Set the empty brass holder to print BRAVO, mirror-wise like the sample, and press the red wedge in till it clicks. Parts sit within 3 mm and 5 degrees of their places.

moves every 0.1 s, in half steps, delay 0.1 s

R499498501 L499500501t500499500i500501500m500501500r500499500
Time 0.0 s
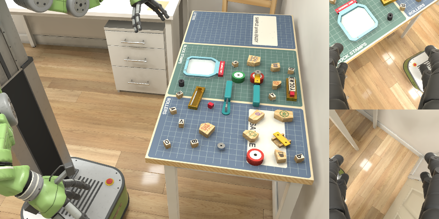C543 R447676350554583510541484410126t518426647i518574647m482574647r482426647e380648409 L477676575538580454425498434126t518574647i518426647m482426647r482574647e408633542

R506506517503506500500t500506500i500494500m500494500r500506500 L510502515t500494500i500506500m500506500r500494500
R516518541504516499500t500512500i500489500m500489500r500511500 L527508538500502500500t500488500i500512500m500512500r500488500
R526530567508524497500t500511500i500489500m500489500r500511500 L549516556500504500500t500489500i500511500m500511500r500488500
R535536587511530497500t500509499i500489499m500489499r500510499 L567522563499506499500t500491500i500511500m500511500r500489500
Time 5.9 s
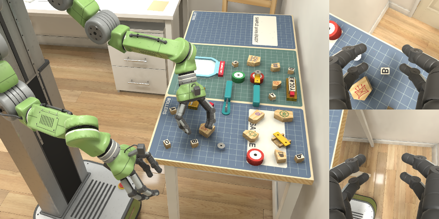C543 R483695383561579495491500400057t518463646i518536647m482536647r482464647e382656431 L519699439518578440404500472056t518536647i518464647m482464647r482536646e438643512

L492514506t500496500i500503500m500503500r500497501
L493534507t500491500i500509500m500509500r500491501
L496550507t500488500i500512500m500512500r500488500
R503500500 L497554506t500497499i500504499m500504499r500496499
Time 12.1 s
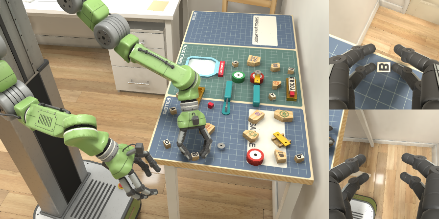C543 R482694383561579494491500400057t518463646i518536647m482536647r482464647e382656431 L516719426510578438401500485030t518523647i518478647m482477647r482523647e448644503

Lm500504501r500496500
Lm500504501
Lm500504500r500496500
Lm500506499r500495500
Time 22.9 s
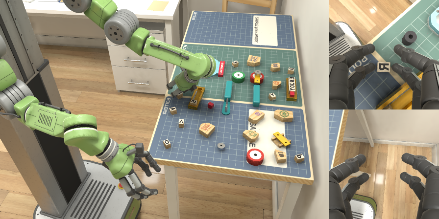C543 R482694383561579494491500400057t518463646i518536647m482536647r482464647e382655431 L503718512466580550583500556030t518523647i518477646m482477647r482522647e457642507

hold
hold
Lm500504500r500496500
hold
Lr500496500
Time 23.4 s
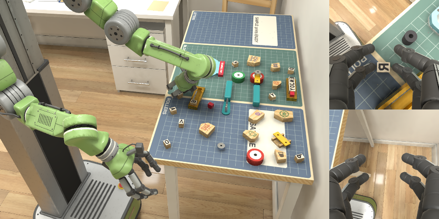C543 R482694383561579494491500400057t518463646i518536647m482536647r482464647e382655431 L503719512466580550583500556030t518523647i518477646m482479647r482521647e457642507

Lm500504500r500495500
Lm500504500r500495500
Lm500504500r500495500
Lm500504500r500495499
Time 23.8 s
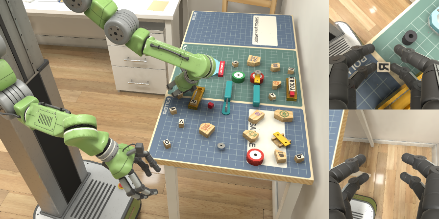C543 R482694383561579494491500400057t518463646i518536647m482536647r482464647e382655431 L503719512466580550583500556030t518523647i518477646m482481647r482518647e457642507

Lm500505500r500494499
Lm500506499r500493498
Lm500507498r500492497
Lm500508497
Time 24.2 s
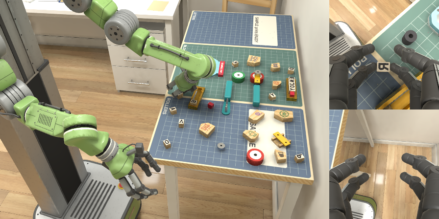C543 R482694383561579494491500400057t518463646i518536647m482536647r482464647e382655431 L503718512467580550583500556030t518523647i518477646m482481648r482517648e457642507

hold
L497496500
L497482500
L500464500500496500500
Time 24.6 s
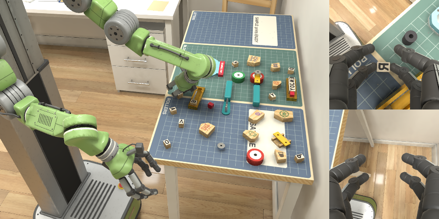C543 R482694383561579494491500400057t518463646i518536647m482536647r482464647e382655431 L503718512466580550583500556030t518523647i518477646m482481648r482517647e456642507

L501452499501482501500
L504448496501468501500
L508454491500454500500
L513464490500444500500
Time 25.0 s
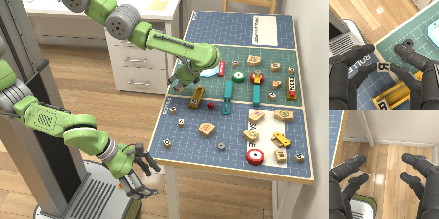C543 R482694383561579494491500400057t518463646i518536647m482536647r482464647e382655431 L504707511457580542570500572030t518523647i518477647m482481648r482517647e461635508

L513476490500438500500
L513484490500438500500
L513488490500438500500
L511492489500440500500e536480523
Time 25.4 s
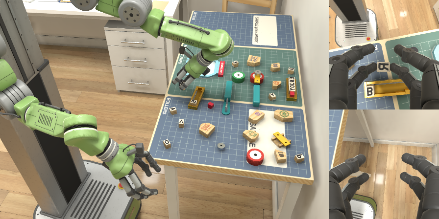C543 R483694383561579494491500400057t518463646i518536647m482536647r482464647e382655431 L507704508444580522536500593030t518523647i518477647m482481648r482517647e470627510

L510496490500440500500e524494527
Re503504497 L511498489500440500500e516502529
L511498489497438500500e509500531
L513498490499438499500e498508531
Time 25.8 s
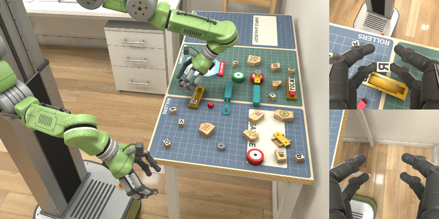C543 R482694383561579494491500400057t518463646i518536647m482536647r482464647e382656431 L509704505440580496493500600030t518523647i518477647m482481648r482517647e476624515

L513498490500440500500e489512528
L513500487500440500500
L513502487499440499500
L513504490499440499500
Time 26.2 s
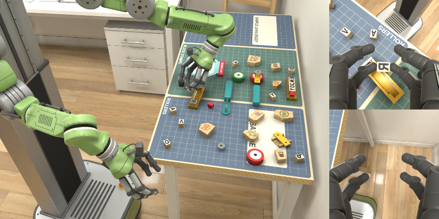C543 R482694383561579494491500400057t518463646i518536647m482536647r482464647e382656431 L513704501448580470450500587030t518523647i518477647m482481648r482517647e474626521

L513504490500438500500
L514506488500440500500
L513512490500444500500
L511516491499450499500
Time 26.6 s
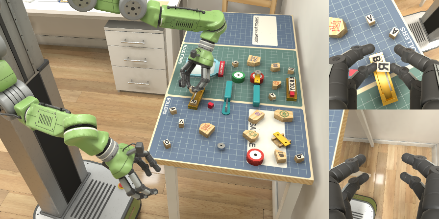C543 R482694383561579494491500400057t518463646i518536647m482536647r482464647e382656431 L517705498465580451418500557030t518523647i518477647m482481648r482517647e467629525

L508520491499460499500
L504522496500470500500
L501516499500484500500
hold
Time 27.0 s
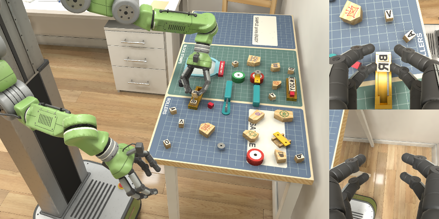C543 R482694383561579494491500400057t518463646i518536647m482536647r482464647e382656431 L519710497480580443405500533030t518523647i518477647m482481648r482517647e459634527

hold
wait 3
L499498499
L497498497
hold
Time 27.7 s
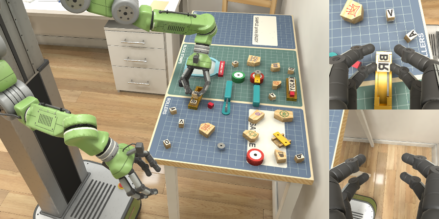C543 R482694383561579494491500400057t518463646i518536647m482536647r482464647e382656431 L519710497480580443406500533030t518523647i518477647m482481648r482517647e459634527

hold
hold
L497506500500498500500
L496514501500496500500
L496518501
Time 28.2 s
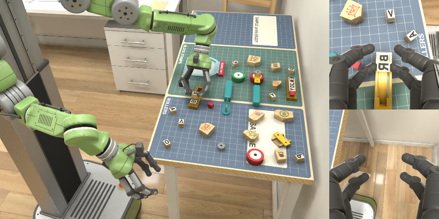C543 R482694383561579494491500400057t518463646i518536647m482536647r482464647e382656431 L519711496480580443405500532030t518523647i518477647m482481648r482517647e459634527

L496518501
L497512500
L499508499
L500504500
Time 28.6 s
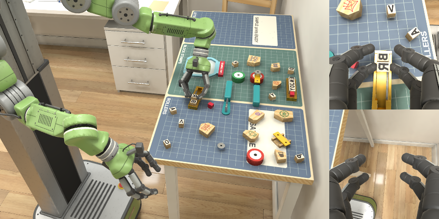C543 R482694383561579494491500400057t518463646i518536647m482536647r482464647e382656431 L519714497481579442405500531030t518523647i518477647m482481648r482517647e459635527

L500504500
L499504499
L497506497
L496504499
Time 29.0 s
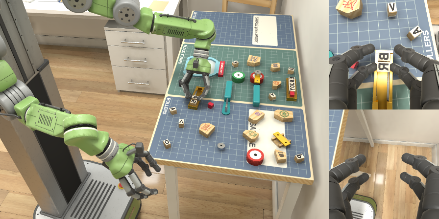C543 R482694383561579494491500400057t518463646i518536647m482536647r482464647e382656431 L519716496481580442405500531030t518523647i518477647m482481648r482517647e460636527

L496502499
L497502497
L499504499
hold
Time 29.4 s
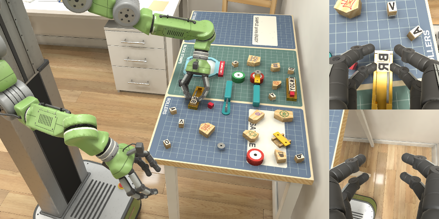C543 R482694383561579494491500400057t518463646i518536647m482536647r482464647e382656431 L519716496481580442405500531030t518523647i518477647m482481648r482517647e460636527

hold
Lm500503499r500495499
Lr500493498
R497496503500498500500t500503500i500497500m500497500r500503500 Lr500495499
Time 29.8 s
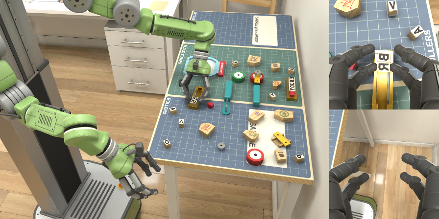C543 R482694383561579494491500400057t518463646i518536647m482536647r482464647e382656431 L519717496481580442405500531030t518523647i518477647m482481647r482517647e460636527

R500476517500492500500t500508500i500495500m500495500r500505500 Lm500501500r500498500
R503458534500482500500t500506500i500495500m500495500r500505500 Lm500500501r500501500
R509452559501466499500t500505500i500495500m500495500r500505500 Lt500502500i500498500m500499500r500501500
R513460582501454499500t500504500i500495500m500495500r500505500 Lt500503500i500497500m500498500r500502500
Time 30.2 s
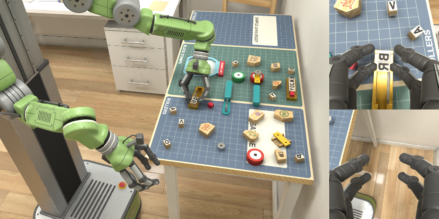C543 R483689388562579500500500400046t518470646i518532647m482532647r482468647e382655431 L519717496481580443405500531030t518523647i518477647m482481648r482518648e460636527

R514472595500448497500t500501500i500499500m500499500r500502500 Lt500503500i500496500m500497500r500502500
R514480600500444497500t500510498i500485496m500485496r500515496 Lt500503500m500495500r500504500
R514488603501442499500t500501500i500497500m500497500r500502500 Lt500501500i500499500m500495500r500505500
R514492603503442500500t500508498i500488497m500488497r500512497 L497494500m500494499r500507499
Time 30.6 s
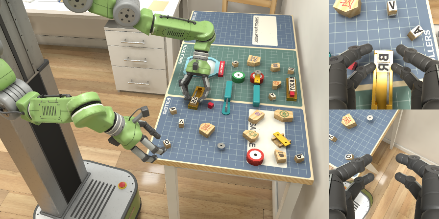C543 R486683409558578522537499407031t518477646i518523645m482523645r482478645e383654430 L519717496481580443405500531038t518527647i518473647m482477648r482521648e460636527

R514496603503442500500t500497501i500504501m500504501r500495501 L497478500t500499500m500497499r500505499
R514496603501442499500t500497501 L497460500r500503499e486496500
R514498603501440499500 L503438503501496499500
R514498603503440500500i500503501m500503501r500497501 L504422507501490499500
